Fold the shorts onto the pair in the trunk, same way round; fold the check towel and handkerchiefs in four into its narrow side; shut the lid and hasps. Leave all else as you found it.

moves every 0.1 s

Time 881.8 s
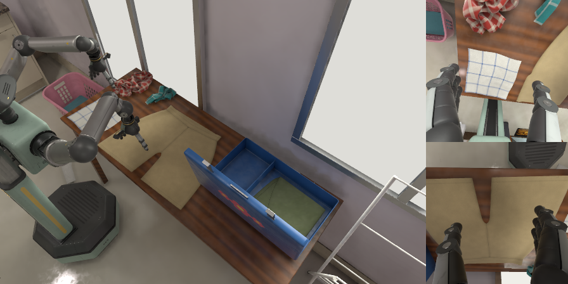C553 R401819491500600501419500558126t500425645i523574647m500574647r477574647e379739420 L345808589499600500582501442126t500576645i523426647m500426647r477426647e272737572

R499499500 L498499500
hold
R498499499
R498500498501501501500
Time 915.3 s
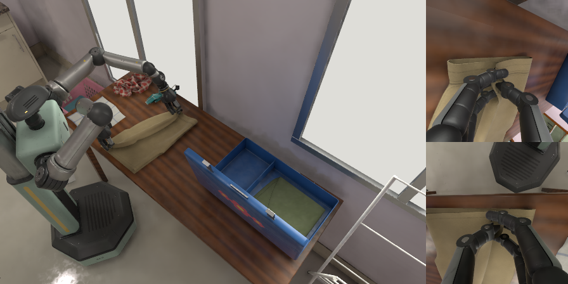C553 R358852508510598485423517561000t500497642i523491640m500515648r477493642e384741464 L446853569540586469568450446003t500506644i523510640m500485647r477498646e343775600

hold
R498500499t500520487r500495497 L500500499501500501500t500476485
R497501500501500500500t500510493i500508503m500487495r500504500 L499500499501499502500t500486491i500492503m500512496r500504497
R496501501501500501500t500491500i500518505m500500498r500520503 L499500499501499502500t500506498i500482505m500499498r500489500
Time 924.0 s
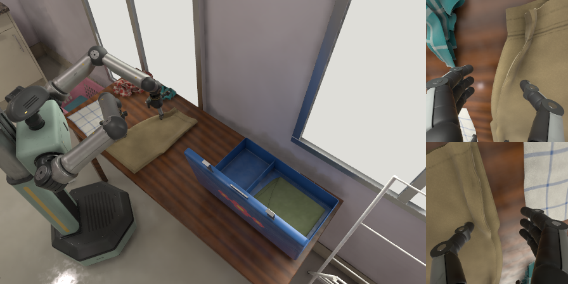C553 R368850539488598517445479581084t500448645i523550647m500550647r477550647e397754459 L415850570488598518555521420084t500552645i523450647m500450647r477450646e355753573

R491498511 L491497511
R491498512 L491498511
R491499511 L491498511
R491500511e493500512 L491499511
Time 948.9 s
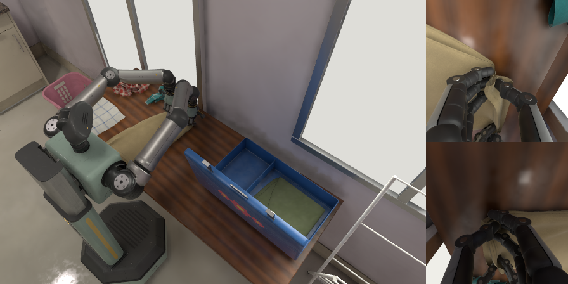C553 R468855553492600501440496420001t500496642i523494643m500514647r477495644e459765479 L440859577500600496564503577004t500503643i523485645m500481646r477491646e371769551

hold
R499497498500501499500 L498501499
R498495497501501499500 L497498498501500499500
R497492496502501498500 L497494497501499498500
R496490495503501497500 L496490497502499497500
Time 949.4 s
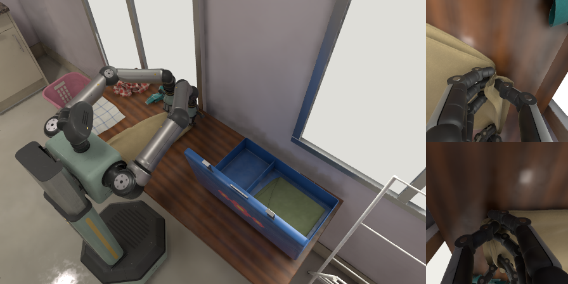C553 R468853553494600503439498421001t500496642i523494643m500514647r477495644e461763477 L439858577502600496563502577003t500502643i523486644m500481646r477492646e369768553

R494487494504501497500 L495485494502499496500m500511497
R493486492504501497500 L494482493502499496500i500504499
R492484490504501497500 L493480491502499496500
R491482489504500497500 L492480490503499495500
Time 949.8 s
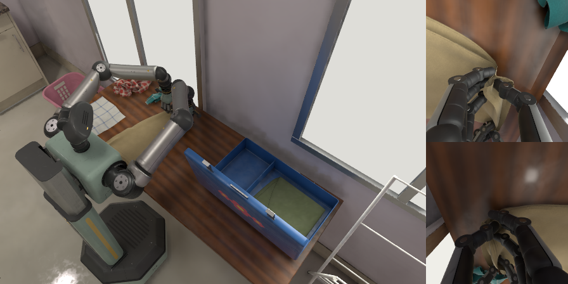C553 R465847550498600509438506422001t500496642i523494643m500514647r477495644e466758470 L437851574507600500562496578003t500501642i523488644m500480646r477493646e360762557

R491482489504500497500m500489497 L492480489504500496500r500510496
R491483488504500497500 L491480488504500497500t500485491
R491483488504500497500 L491480487504500497500m500512496
R490483487504500497500t500510495i500499500m500488496r500497499 L490480487504500496500r500510496
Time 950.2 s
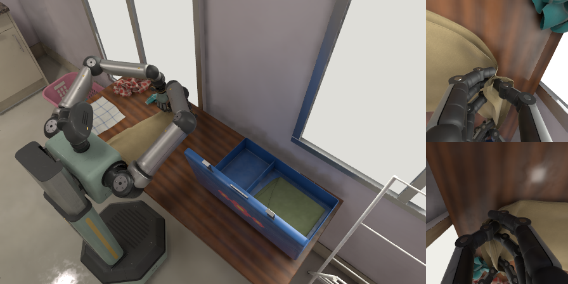C553 R461840545503599515438514423000t500496642i523494643m500514647r477495644e469752462 L434842569513599506562487578003t500501642i523488644m500480647r477494646e351757559

R489483487504500497500 L490480487504500496500
R490484487503500497500 L489481486504500497500
R491486488503500497500 L490484486504500498500
R491488488503500498500r500497498 L491487488503500498500i500503499
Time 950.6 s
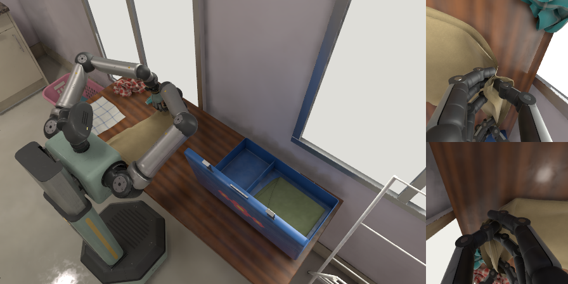C553 R457833540508598521439521424000t500496642i523493643m500514647r477495644e471748455 L429835564518598512561479576003t500501642i523488644m500480647r477494646e344752559

R492490490502500498500 L492489490502500498500
R494492492502500498500 L493491491502500498500
R495494494 L494493493502500498500
R496496495501500499500 L496495495
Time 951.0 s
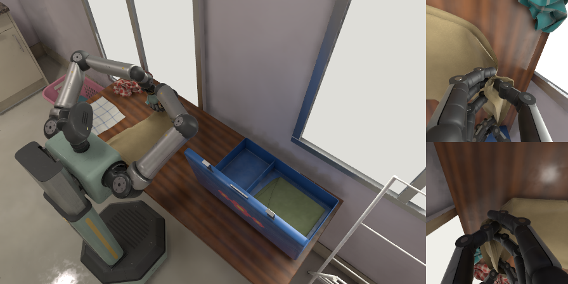C553 R454830537510597524440525424000t500496642i523493643m500514647r477494644e472745452 L427831560521596516560474576003t500501642i523489644m500480647r477494646e339750559

R498497497 L498497497
hold
hold
L499499500
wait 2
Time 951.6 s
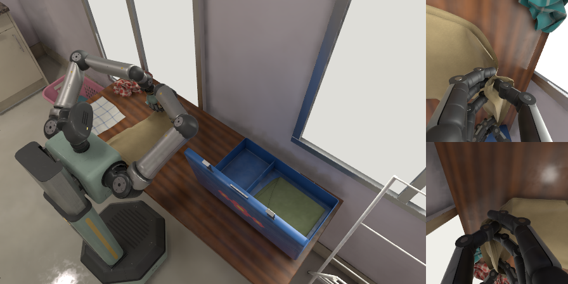C553 R454829536511596524440526424000t500496642i523493643m500514647r477494644e472745451 L426830560521596516560474576003t500501642i523489644m500480647r477494646e339750559

L499499499
B499500500
hold
B498500500
B498500500
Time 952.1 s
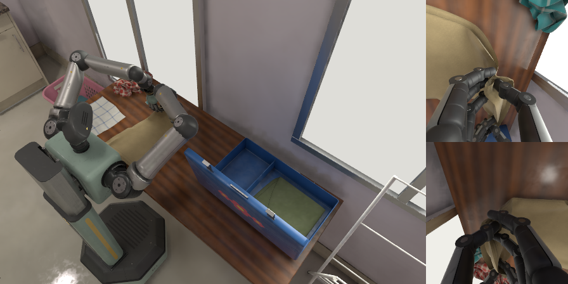C553 R454829536511596524440526424000t500496642i523493643m500514647r477494644e471745451 L426830559521596516560474576003t500501642i523489644m500480647r477494646e339750559

B497500500
B497500500
B497500500
B497500500
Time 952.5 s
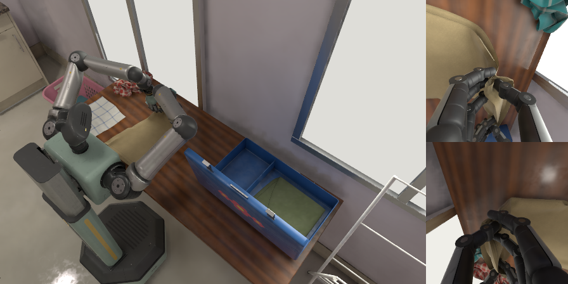C553 R453829535511596524440526424000t500496642i523493643m500514647r477494644e471745450 L425830558521596516560474576003t500501642i523489644m500480647r477494646e338750558

B496500500
B496500500
R499499498 B496500500
Re498498500 B496500500
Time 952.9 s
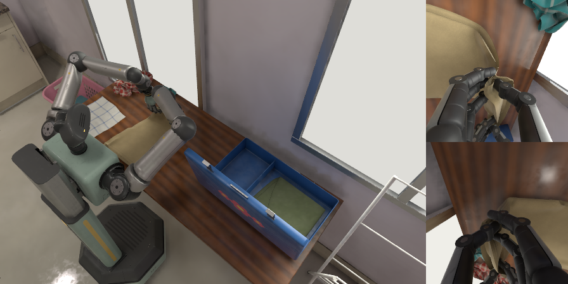C553 R452829534511596524440526424000t500496642i523493643m500514647r477494644e470745449 L424830557521596516560474576003t500501642i523489644m500480647r477494646e337750557

B496500500
B495500500
B495500500
B495500500
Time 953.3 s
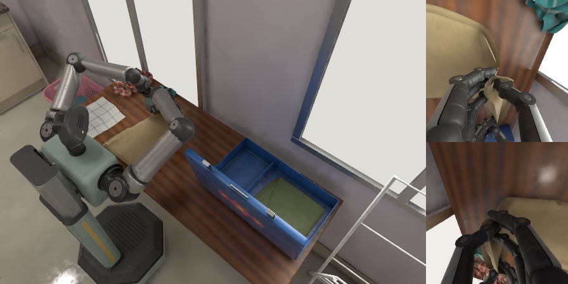C553 R450829532511596524440526424000t500496642i523493643m500514647r477494644e468744447 L423830555521596516560474576003t500501642i523489644m500480647r477494646e335750555

B495500500
B495500500
B495500500
B494500500
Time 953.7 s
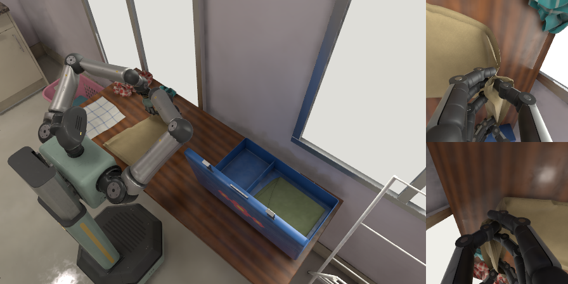C553 R449829530511596524440526424000t500496642i523493643m500514647r477494644e466744445 L421830554521596516560474576003t500501642i523489644m500480647r477494646e334750553

B494500500
B495500500
B495500500
B495500500
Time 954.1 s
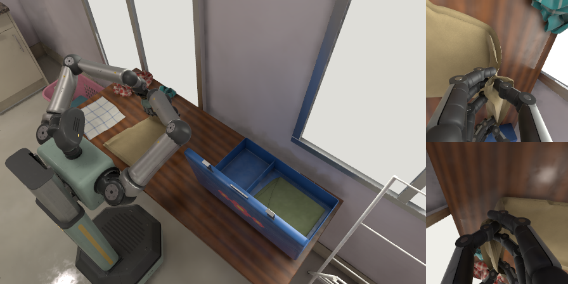C553 R448829528511596524440526424000t500496642i523493643m500514647r477494644e465744443 L420830552521596516560474576003t500501642i523489644m500480647r477494646e333750551

B495500500
B495500500
B495500500
B495500500
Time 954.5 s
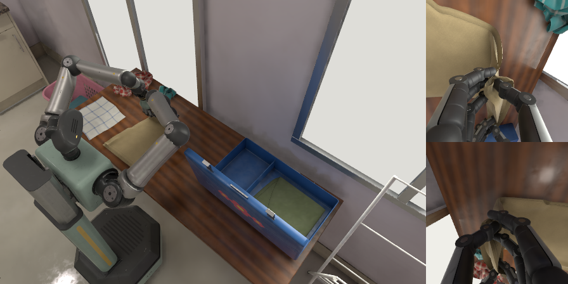C553 R446829527511596524440526424000t500496642i523493643m500514647r477494644e463744441 L419830550521596516560474576003t500501642i523489644m500480647r477494646e331750550

B495500500
B495500500
B496500500
B497500500
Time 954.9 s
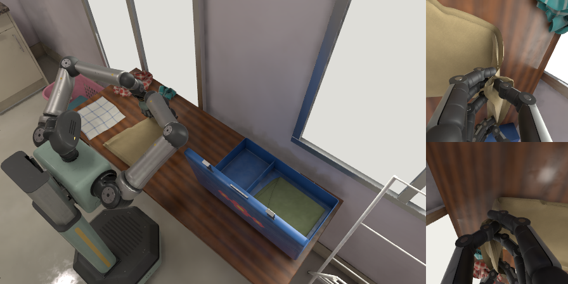C553 R445829525511596524440526424000t500496642i523493643m500514647r477494644e462744440 L417830548521596516560474576003t500501642i523489644m500480647r477494646e330750548

B496500500
B496500500
B497500500
B498500500
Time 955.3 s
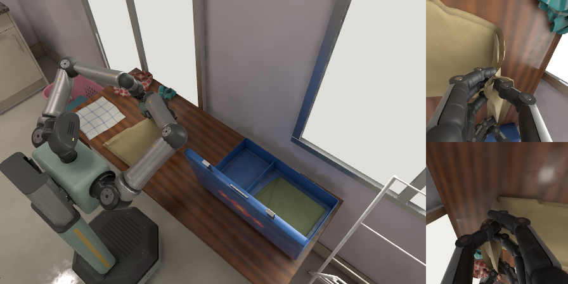C553 R444829524511596524440526424000t500496642i523493643m500514647r477494644e461744438 L416830547521596516560474576003t500501642i523489644m500480647r477494646e329750547

B498500500
B498500500
B498500500
hold
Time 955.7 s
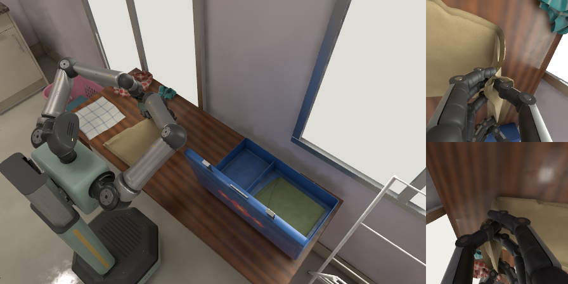C553 R443829523511596524440526424000t500496642i523493643m500514647r477494644e461744438 L416830546521596516560474576003t500501642i523489644m500480647r477494646e328750546

B499500500
hold
B499500500
B492500500
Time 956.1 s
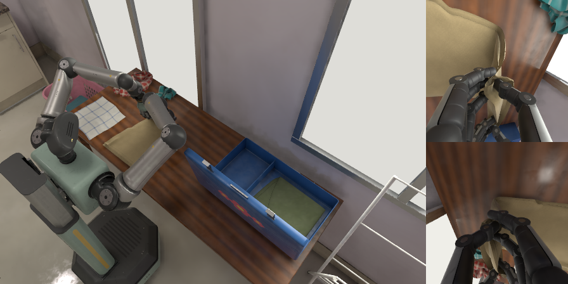C553 R443829523511596524440526424000t500496642i523493643m500514647r477494644e460744438 L416830546521596516560474576003t500501642i523489644m500480647r477494646e328750546

B479501500
B464501500
B452500500
B446500501
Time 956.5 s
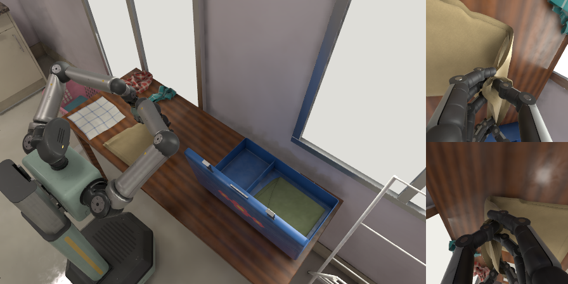C553 R434829512511596524440526424000t500496642i523493643m500514647r477494644e451744426 L406831535521596515560475576003t500501642i523490644m500480647r477494646e319749535

B447500500
B452500500
B463500500
B478500500
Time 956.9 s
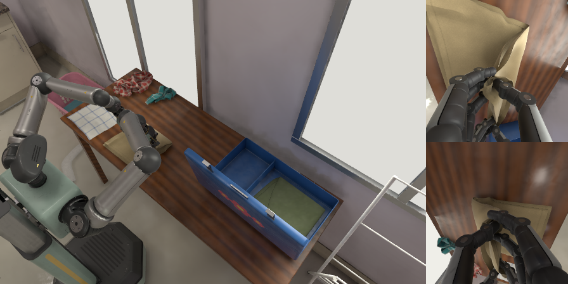C553 R420829495511596524440526424000t500496642i523493643m500514647r477494644e438744410 L393830518521596516560474576003t500501642i523490644m500480647r477494646e306750518

hold
hold
hold
hold
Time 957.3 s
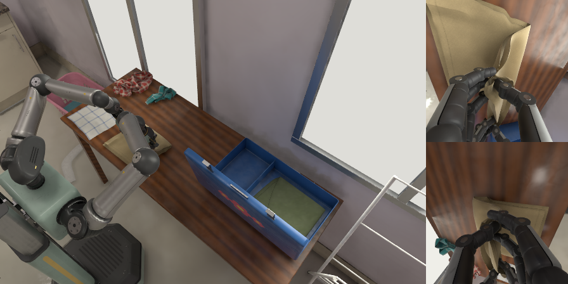C553 R420830495511597524440525424000t500496642i523493643m500514647r477494644e437744409 L393831518521597515560475576003t500501642i523490644m500480647r477494646e305750517

hold
hold
hold
hold
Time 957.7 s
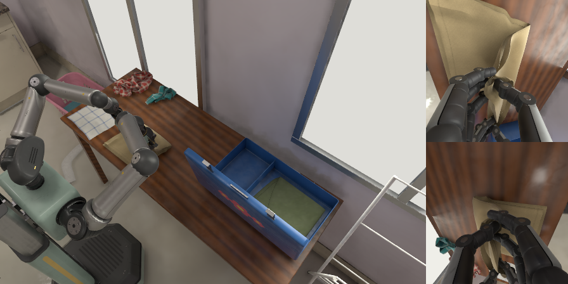C553 R419829494511596524440526424000t500496642i523493643m500514647r477494644e437744409 L392830517521596516560474576003t500501642i523490644m500480647r477494646e304750517

hold
hold
hold
hold
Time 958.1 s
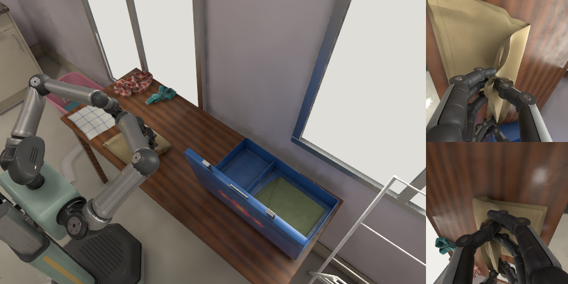C553 R419829494511596524440526424000t500496642i523493643m500514647r477494644e437744409 L392830517521596516560474576003t500501642i523490644m500480647r477494646e305750517

hold
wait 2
R498501497501500499500 L498501497501500499500
R496504495502500499500 L496503495502500498500
R494506493503500498500 L495506493503500498500
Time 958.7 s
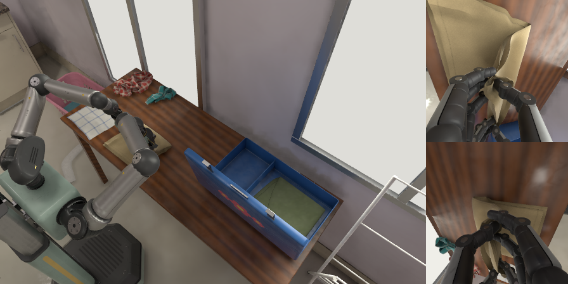C553 R419830493512596525440527425000t500496642i523493643m500514647r477494644e438744408 L391831517523596517560473575003t500501642i523490644m500480647r477494646e304750518

R493508491504500497500 L494508492504500497500
R492511489505500497500 L493511490504500496500
R491514488506500496500t500510495 L491513489505500496500
R491515488506500496500 L491514489506500495500
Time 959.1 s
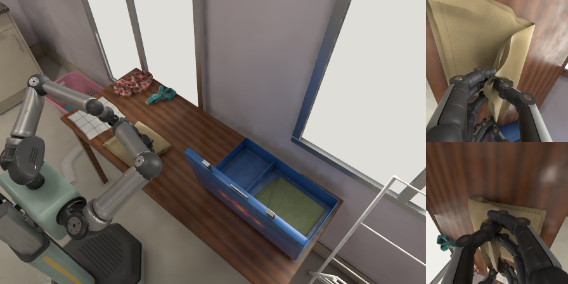C553 R416835489517593532442536427000t500496642i523493643m500514647r477494644e440746406 L389836513527593523558465573003t500501642i523490644m500480647r477495646e301752519

R491516488506500496500 L492515489506500495500
R491516488505500496500 L492516489504500496500
R492516489504500497500 L492517490503500497500m500513496
R492517490503500498500 L492518491503499497500
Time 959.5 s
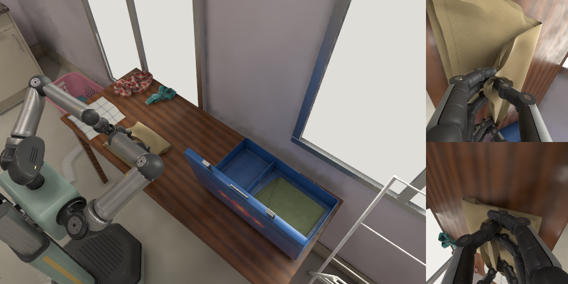C553 R412843485522589539444545430000t500496642i523493643m500514648r477494644e441748407 L385844509533590530556456570003t500500642i523490644m500480647r477495646e301755521

R493517491503500498500e498505509 L494517492503499498500
R494516492503500498500 L495516493503500498500
R495513493502500498500 L495513494503500498500
R496510494 L496510495
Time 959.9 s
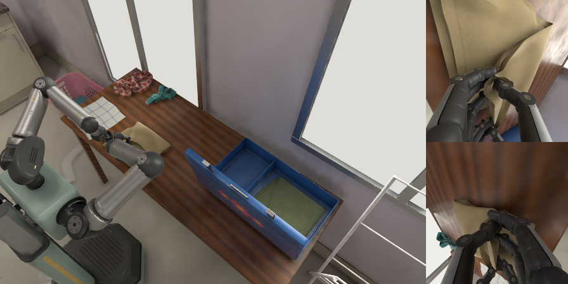C553 R410850482525587543446549432000t500497642i523493643m500514648r477494644e440750411 L383851506536587534554451568003t500500642i523490644m500480647r477495646e305758521

R497506496501500499500 L497507497501500499500e504502499
R499503498 L498503498
hold
L500499499
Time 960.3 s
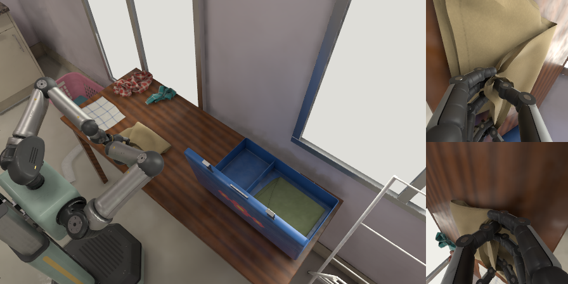C553 R409852481525586543446550432000t500497642i523493643m500514648r477494644e440751412 L383853505537586535554450568003t500500642i523490644m500480647r477495646e305758521

hold
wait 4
Rt500506496i500504501m500491496r500502500 L499499499499500501500t500490494i500498500m500509497r500505497
R500499499498500501500t500486502i500523505m500507499r500522504 Lt500512502i500485503m500496500r500487502
R500499499497500502500t500467504i500544505m500519500r500536505 L500499500498500502500t500534504i500472504m500480501r500467502
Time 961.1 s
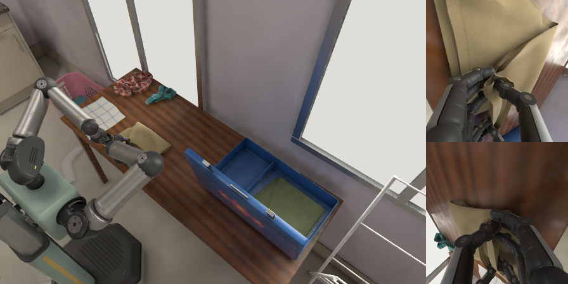C553 R409852481525587542446549432001t500496642i523498644m500515647r477498644e440751412 L383853505536587534554451568004t500501642i523487644m500479647r477493646e305758521

R499499499497500503500t500461503i500547502m500526500r500547502 L500499499496500503500t500540503i500474503m500477500r500462501
R499499499496500504500t500468502i500534500m500522501 L500499499495500504500t500535501i500476500m500478499r500470499
R499498499494500504500t500478499i500518498m500517499r500520498 L499499500495500504500t500525499i500486499m500488499
R500498499493500505500r500509499 L500499500494500505500
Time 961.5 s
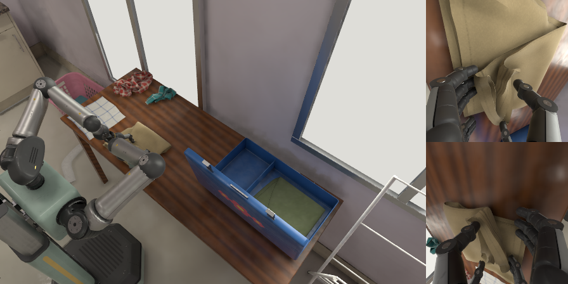C553 R409852481519592535443539428066t500457646i523544647m500542647r477543647e441752410 L383853505530592527557460572069t500542645i523456647m500455646r477456647e304758522

R500498500493500506500 L500498500493500506500r500498500
R500499500493500506500 L500498500493500506500i500499500
R500499500493500506500 L500498500492500506500
R500499500492500506500 L500499500492500506500
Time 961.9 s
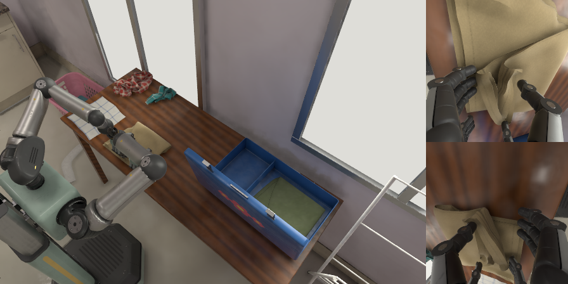C553 R409852481511596526440528425074t500453645i523545646m500545647r477545647e443753409 L383853505522596517560473575075t500547645i523455646m500455647r477454647e304759522

R500498500492500506500 L500499500493500506500
R500498500493500505500 L500499500493500506500
R500499500493500505500 L500498500493500506500
R500499500492500506500 L500498500493500506500
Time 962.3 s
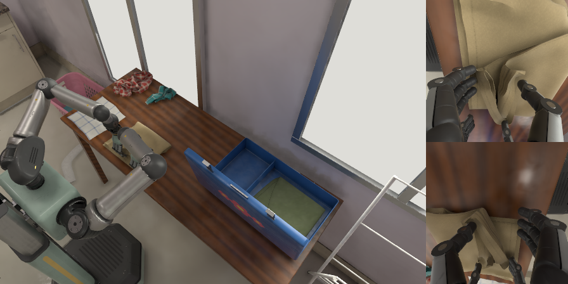C553 R409851481502599513438512422075t500453645i523545646m500545647r477545647e443754411 L383852505512599505562489578075t500547645i523455646m500454647r477454647e306760522

R501499500492500506500e496501507 L501499501492500506500
R501498501493500506500 L501499501492500505500
R501498502493500506500 L501498501493500505500
R501499501493501505500 L500498501494500505500e511496495
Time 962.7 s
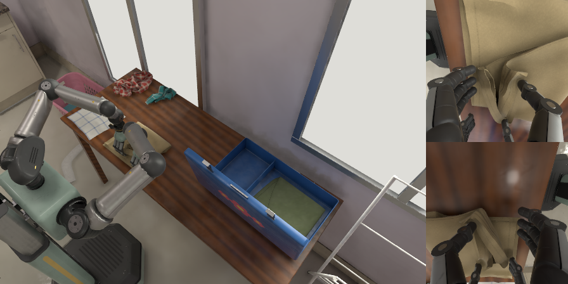C553 R410851481492600502438497422075t500453645i523545646m500545647r477545647e441755413 L383852506504600493562503579075t500547645i523455646m500454647r477454647e309761521

R501499500494501504500 L500499501494500505500
R500499500495500503500 L501498500495501504500e511495494
R500499500496500503500 L500499500496500503500
R500499500497500503500 L500498500498500502500
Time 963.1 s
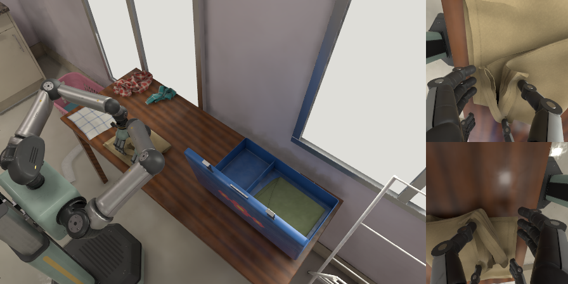C553 R410851481488599495438489422075t500453645i523545646m500545647r477545647e440756416 L383852506498599487562512578075t500547645i523455646m500454647r477454647e313759519

R500499500 L500499500498500502500
L500499500
R500499499500500500500
R499499499
hold
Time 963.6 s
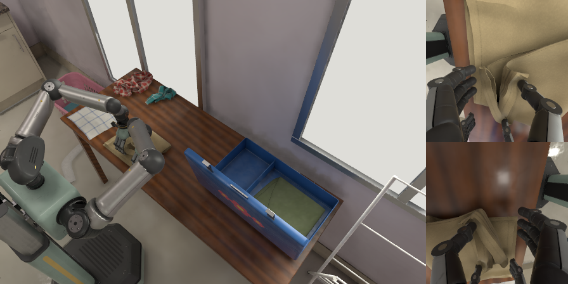C553 R410851482486599494438487423075t500453645i523545646m500545647r477545647e440756417 L383852506497599485561514578075t500547645i523455646m500454647r477454647e314759519

hold
hold
R500498500499500500500 L500498499
R500496500499500501500 L500496499
R500494500499500501500 L500494500499500501500
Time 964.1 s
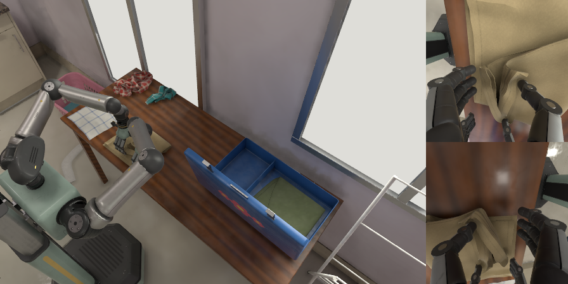C553 R410850482485599493438485423075t500453645i523545646m500545647r477545647e439756417 L384851506496599484561515578075t500547645i523455646m500454647r477454647e314759519

R500493500499500501500 L500492500498500501500
R500492501498500502500 L500492500498500501500
R500491502498500502500 L501491500497500501500e505495495
R501492502498500503500 L502492501497500502500e508493493
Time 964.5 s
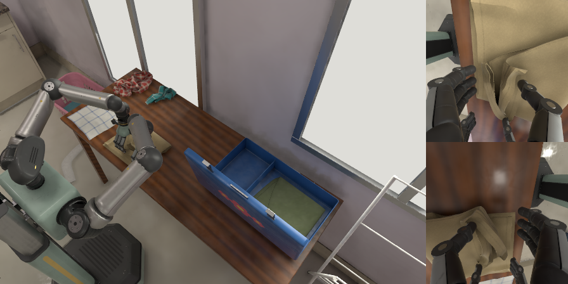C553 R410846483482598490439481423075t500453645i523545646m500545647r477545647e438755418 L384847507495598480561519577075t500547645i523455646m500454647r477454647e315757517

R503492503497500503500 L502492502497500502500e510493492
R503494504497500503500 L503495503497500502500e510495493
R502496506498500502500 L503497504497500501500e511497493
R504499507499500501500 L505499506
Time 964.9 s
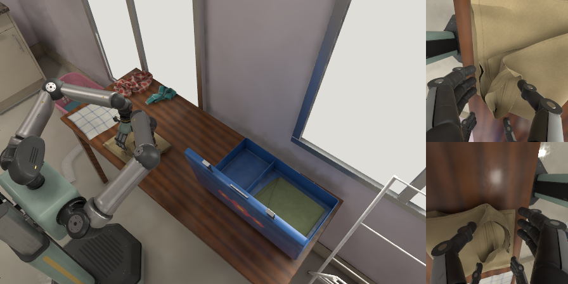C553 R412844485478597487440476424075t500453645i523545646m500545647r477545647e435754421 L386846508492597476561524576075t500547645i523455646m500454647r477454647e318754514

R506501509 L507501508
R507502510 L507503509
R507502511 L506505507
R505503508 L503507503
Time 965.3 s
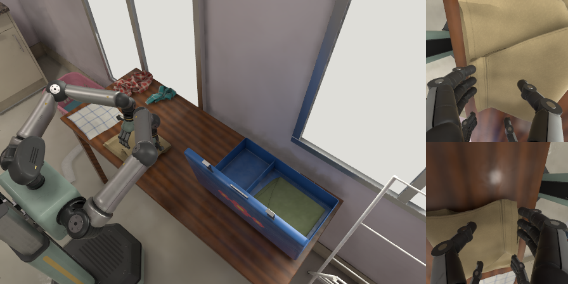C553 R415845490478597486440476424075t500453645i523545646m500545647r477545647e432755425 L389847512492597476560524576075t500547645i523455646m500454647r477454647e322755513

R503505504 L500509500
R501509501500500500500 L499511499
R499512499 L498510498
R499510498 L497506496
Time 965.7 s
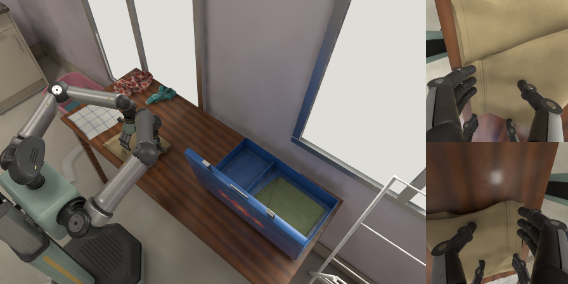C553 R416850491478597486440475424075t500453645i523545646m500545647r477545647e432758427 L389852512492597476561524576075t500547645i523455646m500454647r477454647e322758514

R498506497 L496501494500500500500
R496502494 L494499492
R494500491 L492499490
R492499489 L491499489
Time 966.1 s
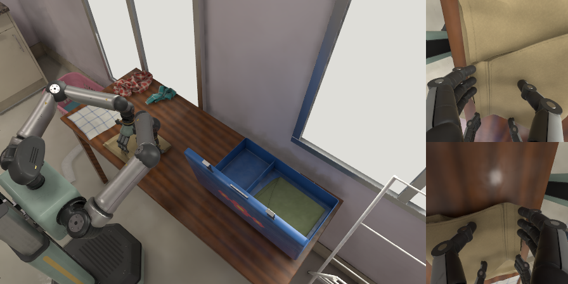C553 R414851488478597486440476424075t500453645i523545646m500545647r477545647e434759425 L386852508492597476561524576075t500547645i523455646m500454647r477454647e320758515

R491499487 L490499488
R491499488 L491499489
R492498488 L492498489
R492498488 L492497490
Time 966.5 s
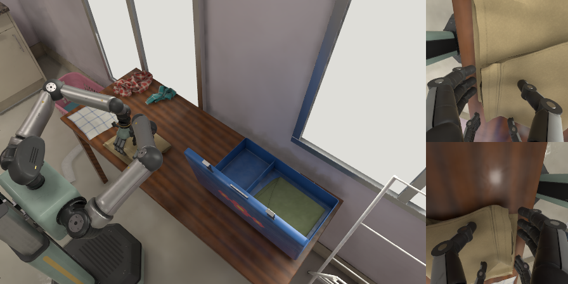C553 R411851484478597486440476424075t500453645i523545646m500545647r477545647e437758422 L383852504492597476561524576075t500547645i523455646m500454647r477454647e316758517

R492497489 L492496490
R493497490 L493496490
R493497489 L493497490
R493498489 L492499490
